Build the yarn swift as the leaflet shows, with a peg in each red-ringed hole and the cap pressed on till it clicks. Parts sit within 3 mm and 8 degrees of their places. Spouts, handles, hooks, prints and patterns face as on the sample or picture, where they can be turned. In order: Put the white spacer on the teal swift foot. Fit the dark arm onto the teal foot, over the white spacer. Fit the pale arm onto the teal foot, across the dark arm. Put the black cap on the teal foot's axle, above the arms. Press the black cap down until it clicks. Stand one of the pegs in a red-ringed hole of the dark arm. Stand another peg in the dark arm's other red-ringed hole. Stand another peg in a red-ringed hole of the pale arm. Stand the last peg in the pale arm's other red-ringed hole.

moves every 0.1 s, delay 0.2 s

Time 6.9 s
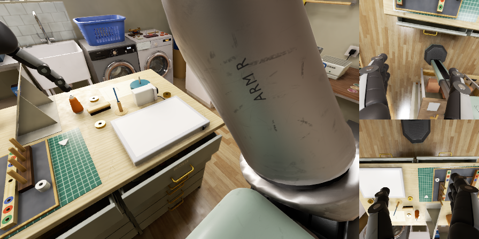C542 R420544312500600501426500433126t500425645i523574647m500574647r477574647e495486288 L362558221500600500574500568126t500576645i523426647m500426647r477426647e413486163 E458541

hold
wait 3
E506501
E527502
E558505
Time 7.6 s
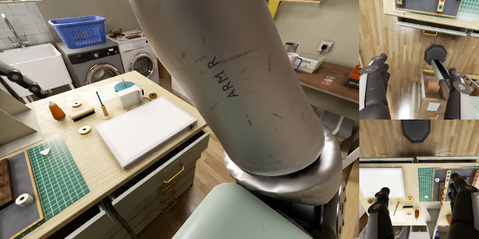C542 R415544307500600501430500428126t500425645i523574647m500574647r477574647e491486288 L363558212500600500569500572126t500576645i523426647m500426647r477426647e417486158 E454541

E592508
E618510
E632511
E632511
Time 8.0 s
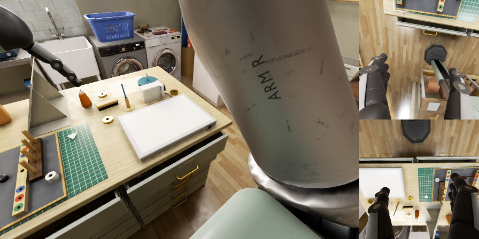C543 R433544323500600501417500444126t500425645i523574647m500574647r477574647e504485289 L362557241500600500582500557126t500576645i523426647m500426647r477426647e405486177 E466542

E616510
E587508
E551505
hold
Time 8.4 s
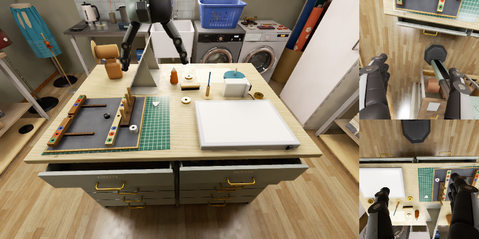C546 R494543346500600500400500496126t500425645i523574647m500574647r477574647e536484279 L391556314500600500600500504126t500576645i523426647m500426647r477426647e393485237 E498545

hold
hold
hold
hold
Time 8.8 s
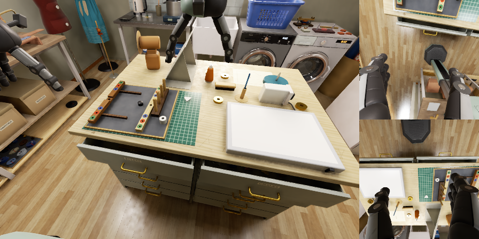C547 R515543346500600500401500514126t500425645i523574647m500574647r477574647e544484273 L407556332500600500599500487126t500576645i523426647m500426647r477426647e396484257 E508546

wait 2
B505504499
B513511498
B522518496
B530524494
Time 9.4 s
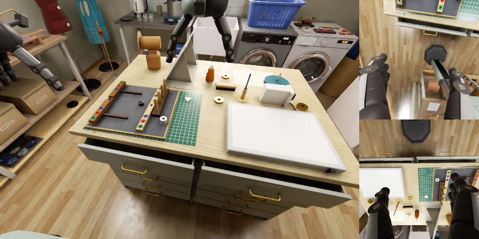C546 R515542347500600501401500514126t500425645i523574647m500574647r477574647e544484274 L408556333500600500599500486126t500576645i523426647m500426647r477426647e396485257 E508546

B537530493
B543535493
B547537492
B550539491
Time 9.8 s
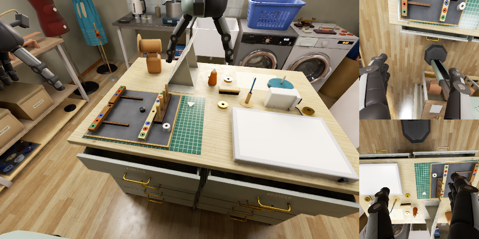C546 R515543347500600501401500514126t500425645i523574647m500574647r477574647e543484275 L407556334500600500599500486126t500576645i523426647m500426647r477426647e395485259 E508546

B551541490
B551541490
B549540491
B546537492
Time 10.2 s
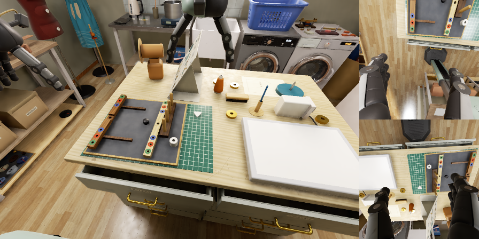C547 R515543346500600500401500514126t500425645i523574647m500574647r477574647e546484270 L408556333500600500599500486126t500576645i523426647m500426647r477426647e398484254 E508546

B542534493
B536529493
B529524494
B521517496
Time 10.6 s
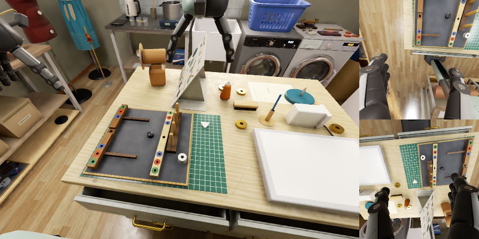C547 R516543346501600500401501514126t500425645i523574647m500574647r477574647e547484269 L408556332501600500599499486126t500576645i523426647m500426647r477426647e398484253 E508546

B513510498
hold
hold
hold
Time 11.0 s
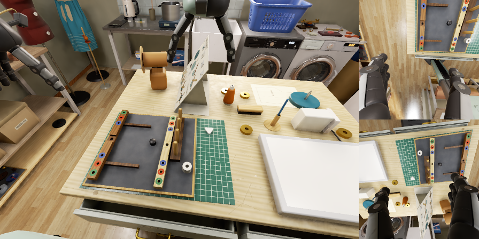C547 R516542345501600500401501514126t500425645i523574647m500574647r477574647e547483271 L408556332500600500599499486126t500576645i523426647m500426647r477426647e397484254 E508546

hold
hold
hold
hold
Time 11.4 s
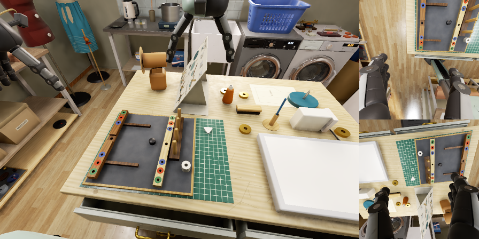C546 R515542346500600501401500514126t500425645i523574647m500574647r477574647e544484274 L408556333500600500599500486126t500576645i523426647m500426647r477426647e395484258 E508546

hold
hold
hold
hold
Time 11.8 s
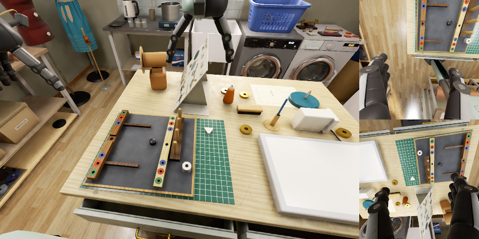C547 R515543346501600500401500514126t500425645i523574647m500574647r477574647e545484272 L408556333500600500599500486126t500576645i523426647m500426647r477426647e396484256 E508546

Ri500506498r500506498
R500501500i500516492r500516492
Ri500516492r500516492 L500500500
Ri500522486r500522486
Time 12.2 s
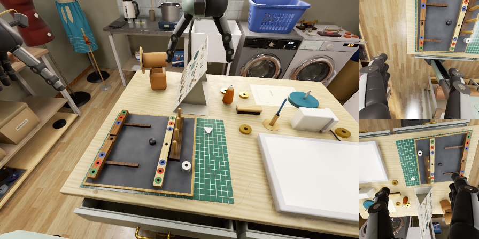C547 R515543346500600500401500514126t500425645i523577646m500574647r477577646e544484273 L408556333500600500599500486126t500576645i523426647m500426647r477426647e396484257 E508546

R502499497i500516488r500516488
Ri500509493r500509493
Ri500504496r500504496
hold
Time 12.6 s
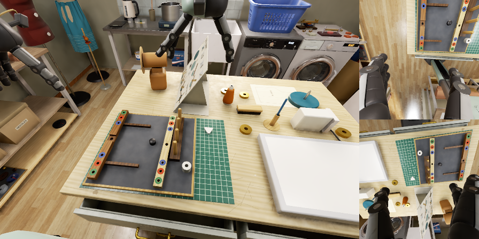C547 R515543346500600500401500514126t500424645i523599633m500574647r477599633e545484273 L408556333500600500599500486126t500576645i523426647m500426647r477426647e396484257 E508546

Ri500504496r500504496
L500499499500499500500
Ri500504496r500504496 L497499498501497500500
L493499497501495499500
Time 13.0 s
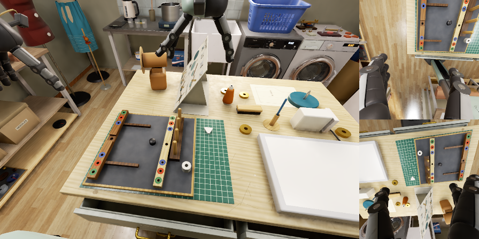C547 R515543346500600500401500514126t500424645i523599632m500574647r477599632e544484273 L408556333500600500599500486126t500576645i523426647m500426647r477426647e396484257 E508546

L489499495502493498500
L485499495503490498500e491505492
L481500494503487497500e490506490
Ri500504496r500504496 L479502494503485496500e487508489
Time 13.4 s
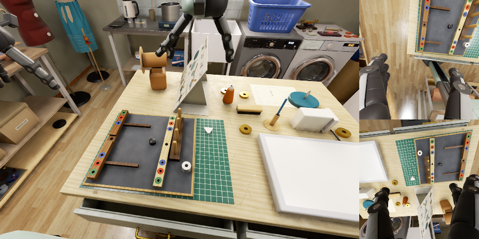C547 R515543346500600500401500514126t500424645i523599633m500574647r477599633e544484273 L403556332502600502600498495126t500576645i523426647m500426647r477426647e393486255 E508546

L477504493503483495500e484511487
L475506492503481494500e483514486
L473508491503479494500e481517485
Ri500504496r500504496 L472511491502478493500e480520485
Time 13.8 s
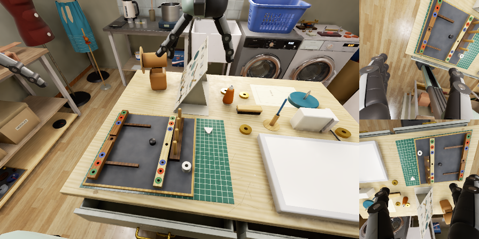C547 R515543346500600500401500514126t500424645i523598633m500574647r477598633e545484273 L395557330507600507598492516126t500576645i523426647m500426647r477426647e387490249 E508546

L473515491502477491500e479522486
L475520491501476490500e479526486
L478524492500476490500e479529488
Ri500504496r500504496 L481528493499476489500e479532490
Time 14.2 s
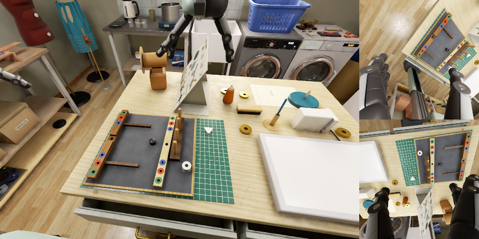C547 R515543346500600500401500514126t500424645i523598633m500574647r477598633e545484273 L381564327517597515583478551126t500576645i523426647m500426647r477426647e378499241 E508546

L485532495498476488500e480533493
L489535498497476487500e481536496
L495538501495476486500e482538501
Ri500504496r500504496 L502539505494478487500e484539505
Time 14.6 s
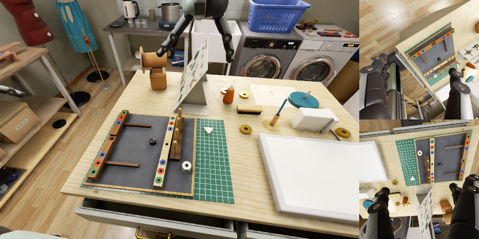C547 R516543347500600500401500514126t500424645i523598633m500574647r477598633e545484273 L373578325528594521554467577126t500576645i523426647m500426647r477426647e369513235 E508546

L508540508493479487500e486540509
L514539511492480487500e489538513
L519538514491482488500e492536519
Ri500504496r500504496 L525536517490483489500e494535523
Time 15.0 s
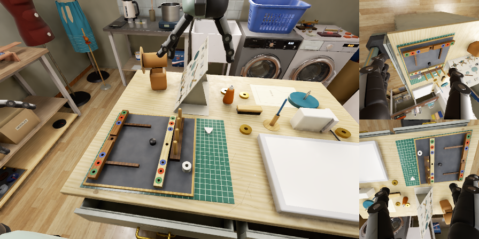C547 R516543347500600500401500514126t500424645i523598634m500574647r477598634e545484274 L375595329539589524518467593126t500576645i523426647m500426647r477426647e362530236 E508546

L529533520489484490500e495534526
L532529521489486492500e499527530
L535526521489487493500e501522531
L536522522489487495500e504519533
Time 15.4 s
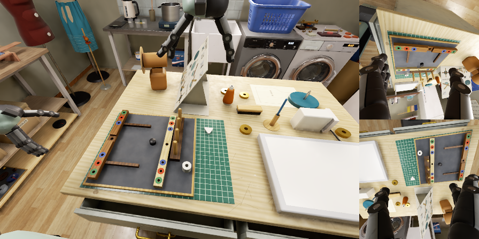C547 R516543347500600500401500514126t500424645i523597634m500574647r477597634e545484273 L386611337548585521489482598126t500576645i523426647m500426647r477426647e359545245 E508546

Ri500504497r500504497 L536517523490488497500
L535513521490489499500e508512534
Re498500502 L533509521491490500500e510505535
Ri500504496r500504496 L530506520492490502500e510499532
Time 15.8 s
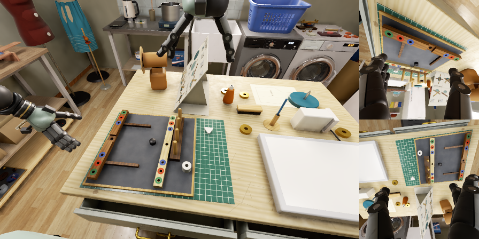C547 R516543346500600500401500514126t500424645i523598633m500574647r477598633e545484273 L401621347550585516470500595126t500576645i523426647m500426647r477426647e361553258 E508546

L529503522492489504500e513494534
Ri500504497r500504497 L525500520493490505500e514492533
Ri500503498r500503498 L520497517495490505500e513489526
Ri500503497r500503497 L516496515496490506500e511488523
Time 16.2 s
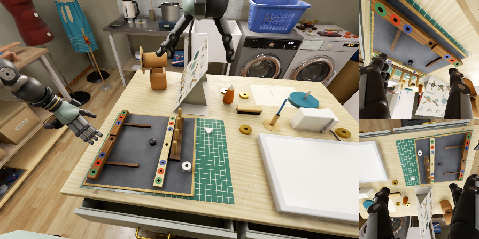C547 R516543346500600500401500514126t500424645i523599632m500574647r477599632e545484273 L413623357545589513456510589126t500576645i523426647m500426647r477426647e365553272 E508546

L512494514497490506500e512487521
Ri500502498r500502498 L510493513498491506500e513485520
L507492513499491506500e513484518
L504491512499492506500e512486516
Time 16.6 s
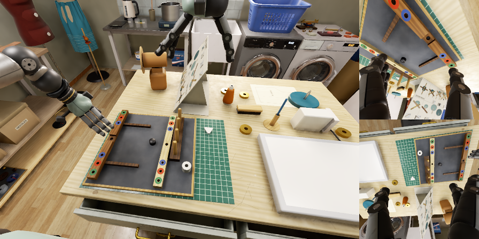C547 R515543346500600500401500514126t500424645i523600631m500574647r477600631e545484273 L419622364535593513442510581126t500576645i523426647m500426647r477426647e370548282 E508546

L503491510500492506500e511486513
L501491509500493505500e510486511
L500491507501494504500e509488509
L500492506501495504500e508490508
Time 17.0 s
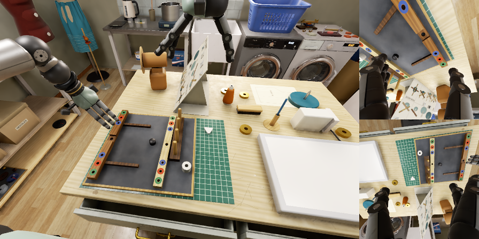C547 R515543346500600500401500514126t500424645i523601631m500574647r477601631e545484273 L420618370525596516432505573126t500576645i523426647m500426647r477426647e374542288 E508546

L500494504501496503500e507492507
L500495502501497502500e505494505
L501496500500498502500
L501498499500499501500
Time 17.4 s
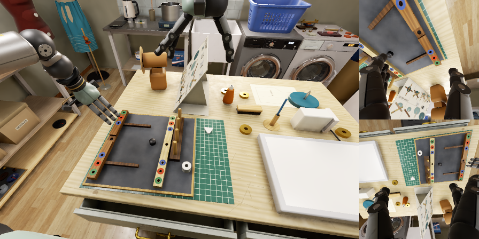C547 R515543346500600500401500514126t500424645i523601630m500574647r477601630e545484273 L419616373519596519427501568126t500576645i523426647m500426647r477426647e377537291 E508546

hold
hold
hold
hold
hold
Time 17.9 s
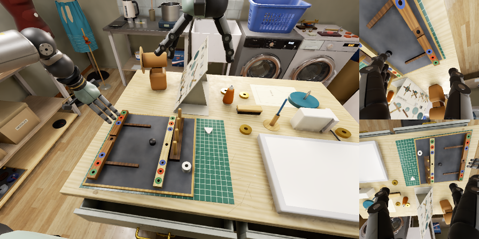C547 R515543346500600500401500514126t500424645i523601630m500574647r477601630e545484273 L419615373517597519426500567126t500576645i523426647m500426647r477426647e377536291 E508546

L502498497
hold
hold
Ri500501499r500501499 L501500498499499500500
Rt500504500m500496500 L501510500497493501500t500496500i500504500m500504500r500504500
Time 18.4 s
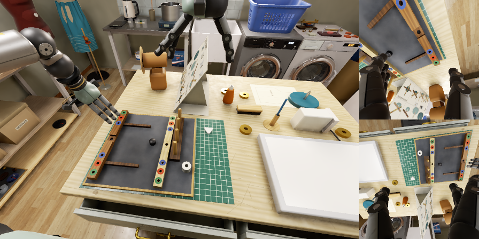C547 R515543346500600500401500514126t500424645i523601630m500574647r477601630e545484273 L420615373517597519426500567126t500576645i523426647m500426647r477426647e377536291 E508546

Rt500507500m500493500 L501521503494486502500t500493500i500507500m500507500r500507500
Rt500510500m500490500 L500526505492484502500t500490500i500510500m500510500r500510500
Rt500510500m500490500 L500526506492483503500t500489500i500510500m500510500r500510500
Rt500509500m500490500 L500525505493483503500t500491500i500511500m500511500r500511500
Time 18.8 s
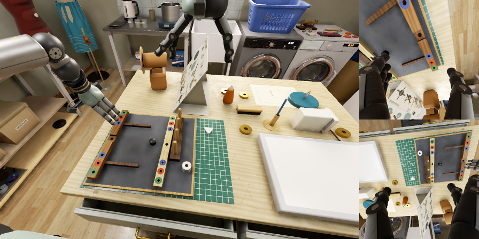C547 R515543346500600500401500514120t500430645i523601631m500568647r477601631e545484273 L420622374514598515417503556121t500570645i523432647m500432647r477432647e380537294 E508546

Rt500508499m500490499 L500525504493483504500t500493500i500511500m500511500r500511500
Rt500506499m500489499 L500525503494482504500t500494500i500511500m500511500r500511500
Rt500506500m500489500 L500524503495483504500t500494500i500511500m500511500r500511500
Rt500507500m500489500 L500522503495485504500t500493500i500511500m500511500r500511500
